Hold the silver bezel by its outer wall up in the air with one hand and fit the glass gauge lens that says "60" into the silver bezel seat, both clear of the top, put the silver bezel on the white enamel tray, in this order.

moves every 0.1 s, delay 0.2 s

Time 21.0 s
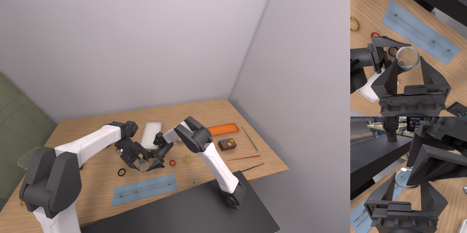C544 R459654313434521428427500568064 L461654313524596488432507427059

hold
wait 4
L499502501
L498503501
L499503501
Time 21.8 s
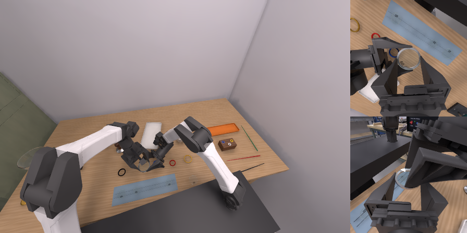C544 R459654313434521428427500568064 L461654313524596488433507426059

L499501501500499500500
hold
hold
hold
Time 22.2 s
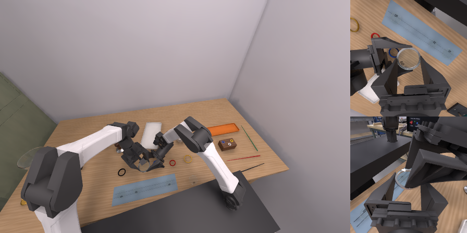C544 R459654313434521428427500568064 L461654313524596488433507426059

hold
hold
L499502500500500500516
hold
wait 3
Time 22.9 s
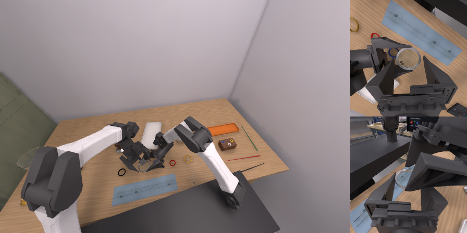C544 R459654313434521428427500568064 L461654313524596487433507426075

L499501501
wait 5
L500499501503500502500
L501498501506499505500
L499497501509499509500
L500497500511499511500
L500497501512499512500
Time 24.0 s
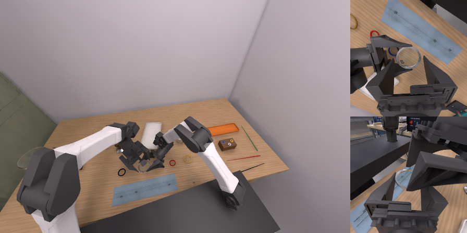C544 R459654313434521428427500568064 L460654313517598494433507426075

L500497501512498511500
L499497501512498511500
L499497500512499512500
L499497500512499512500
